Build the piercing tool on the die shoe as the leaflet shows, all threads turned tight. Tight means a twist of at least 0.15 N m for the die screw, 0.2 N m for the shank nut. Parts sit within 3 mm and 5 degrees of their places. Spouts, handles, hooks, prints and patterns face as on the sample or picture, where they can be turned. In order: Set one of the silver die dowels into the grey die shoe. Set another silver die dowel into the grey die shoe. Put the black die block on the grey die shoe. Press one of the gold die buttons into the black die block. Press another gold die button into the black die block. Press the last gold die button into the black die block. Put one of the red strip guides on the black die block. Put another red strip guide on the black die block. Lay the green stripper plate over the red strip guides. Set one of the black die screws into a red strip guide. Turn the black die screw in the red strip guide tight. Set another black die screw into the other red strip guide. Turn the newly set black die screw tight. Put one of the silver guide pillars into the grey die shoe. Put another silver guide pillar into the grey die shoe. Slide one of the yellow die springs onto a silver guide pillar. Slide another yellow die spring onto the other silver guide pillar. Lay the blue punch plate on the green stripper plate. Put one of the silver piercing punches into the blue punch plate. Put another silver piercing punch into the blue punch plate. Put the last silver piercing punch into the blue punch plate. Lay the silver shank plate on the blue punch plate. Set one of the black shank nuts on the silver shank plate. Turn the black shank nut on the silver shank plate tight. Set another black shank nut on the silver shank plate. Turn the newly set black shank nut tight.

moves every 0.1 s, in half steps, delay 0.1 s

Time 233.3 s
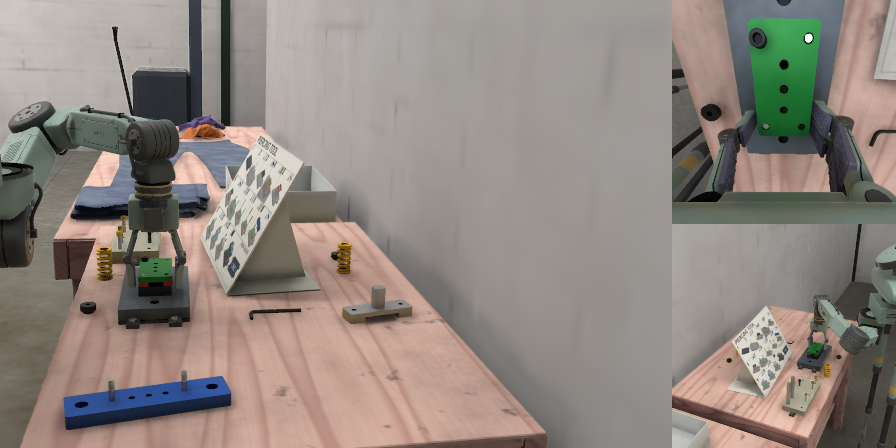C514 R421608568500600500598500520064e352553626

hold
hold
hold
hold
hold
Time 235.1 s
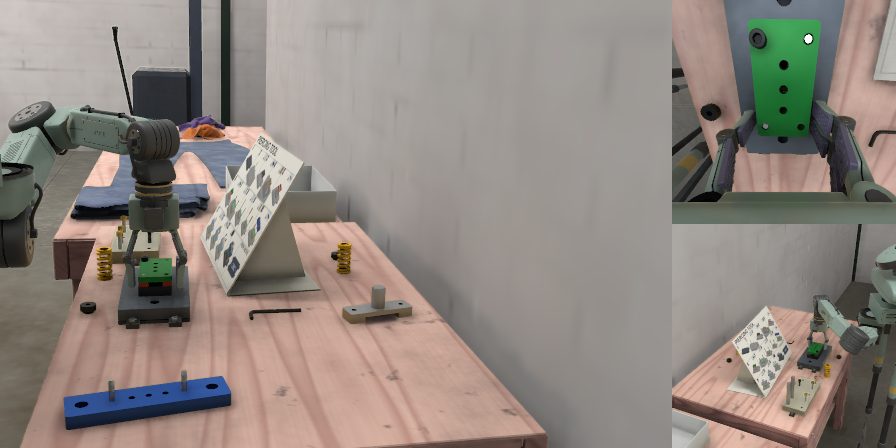C514 R421608568499600500598501521070e352553626

R498494499
R498486499
R500472500e491484496
R502454501
R499446504500498500460
R496456512500494500460
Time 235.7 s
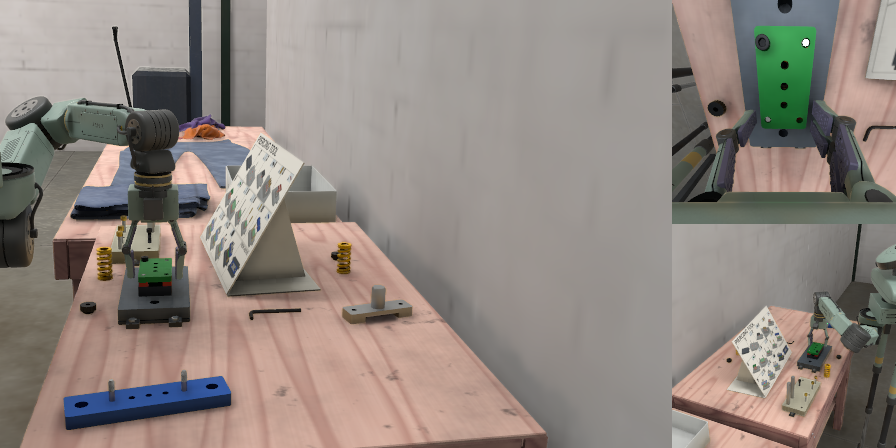C514 R421602568500600500598500521070e351550625

R492472529500486500460
R487488550500474500461e450504491
R482496570500466500500e431512490
R476500589500464500500e423520487
R473500596500464500500e426522484
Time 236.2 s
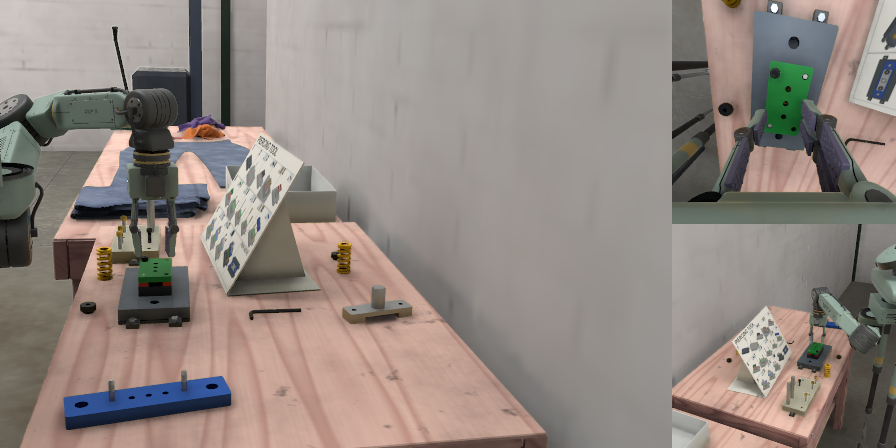C514 R418595578500600500593500537039e341550623

R472502601500462500500e432520481
R471500602502462501500e440516481
R473500603502460501500e450512481
R473500603502460501500e457508481
R473500603503462500500e466506483
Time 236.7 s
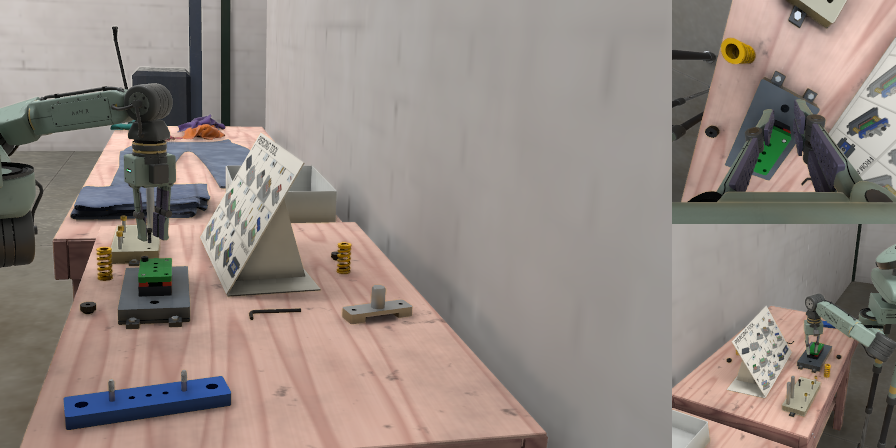C514 R411595604500600499575501566025e325555619

R472500605503462500500e470506486
R472502605502462501500e480504490
R472502601502462501500e487502494
R474502602502462501500e493498495
R477502591503468500500e497498498
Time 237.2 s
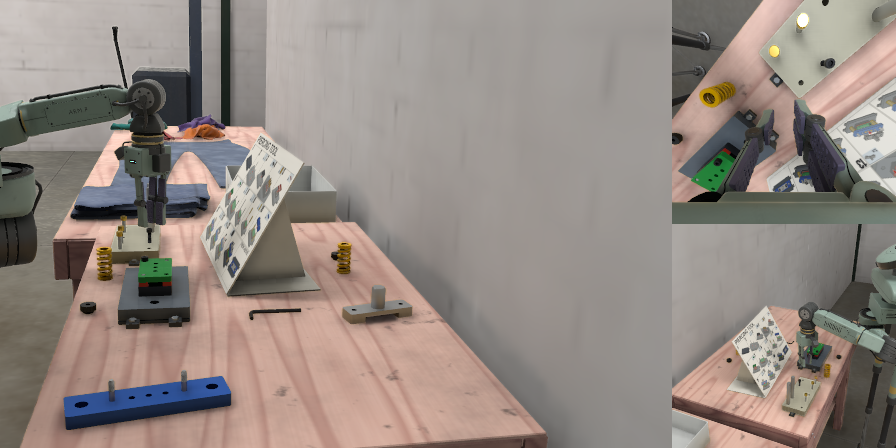C514 R404596630500600499549501587025e318557616

R480502577503476500500e502500501
R488508555503486500500e503504502
R493518534502494501500
R497522518
R500520507
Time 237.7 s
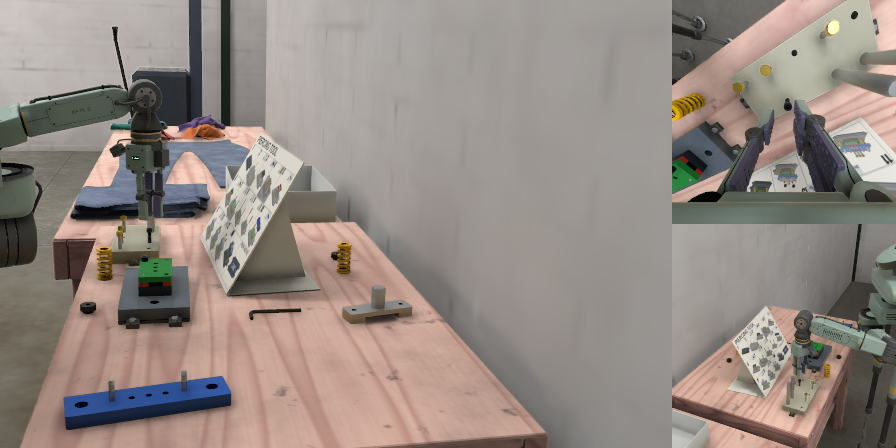C514 R400597647500600499532501595025e318558616

R500514500
R501508498
hold
R500502500
hold
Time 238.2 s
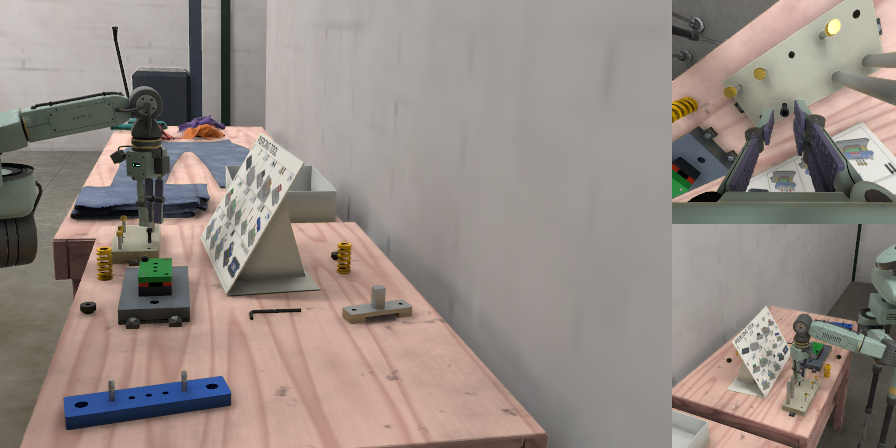C514 R399601649500600500532500595025e318560616

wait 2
R502508501
R502516501
R500520500
R500518500
R500512500
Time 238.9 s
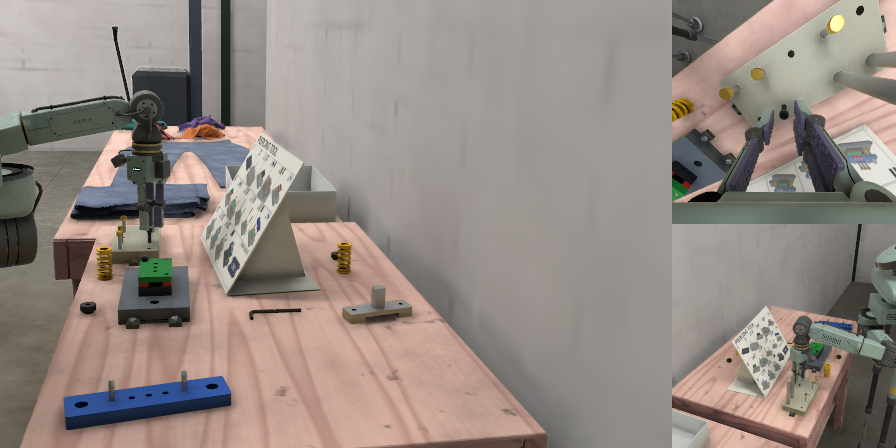C514 R399604649500600500532500595025e317561616

hold
hold
R500500500500500500483
hold
hold
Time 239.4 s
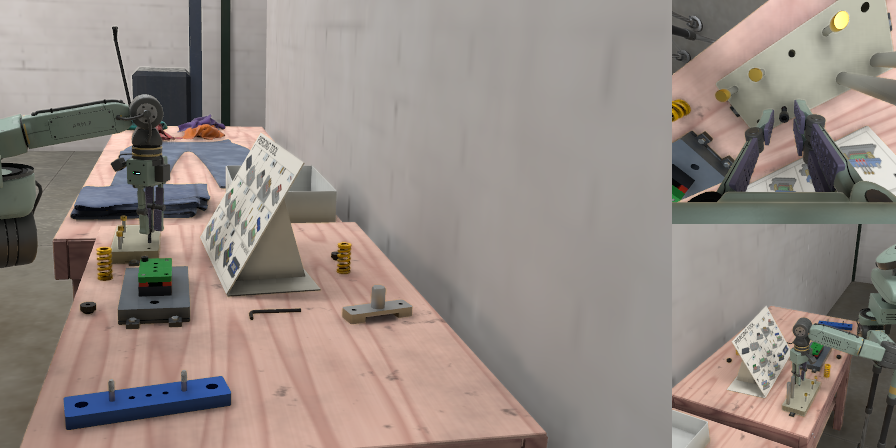C514 R399605649500600500532500595024e317562617

hold
hold
hold
R500500500500500500497
hold
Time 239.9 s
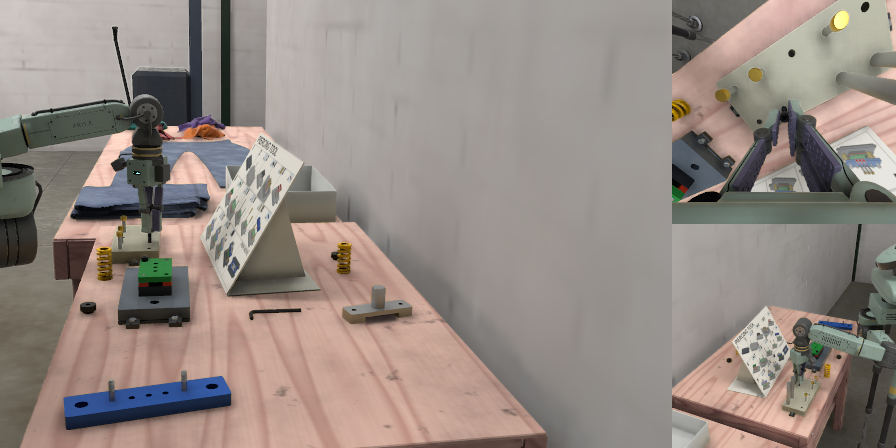C514 R399605649500600500532500595010e317562617

R500498500
R500488500
R500476500e501482496
R500460497
R502450494
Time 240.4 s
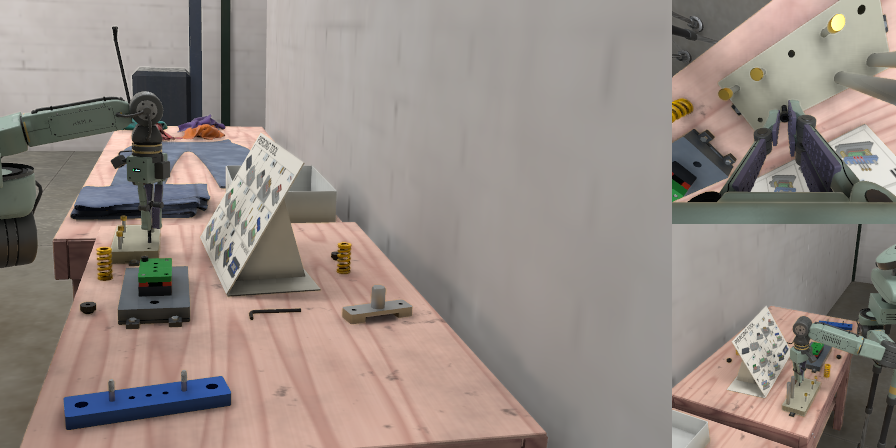C514 R399603649500600500532500595010e317561616

R508454479
R513466460
R521474436e500478493
R528478416e503472492
R532480403e507470493
